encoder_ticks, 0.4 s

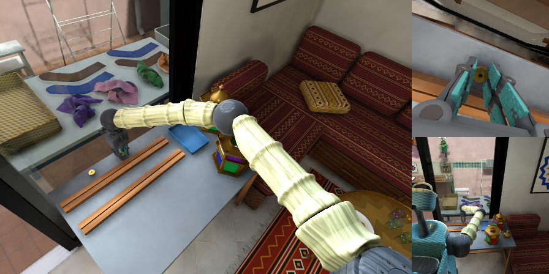R joints 84 18 69 59 -83 -67 29, 930 -92 29, 0 0 -100, 21 -98 0, 22. Torso joints 763. Base. Camera 278 83 948, 42 -48 -77, -63 -76 13
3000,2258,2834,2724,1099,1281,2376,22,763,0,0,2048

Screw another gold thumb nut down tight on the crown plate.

3017,2265,2830,2742,1105,1275,2382,19,763,0,0,2048
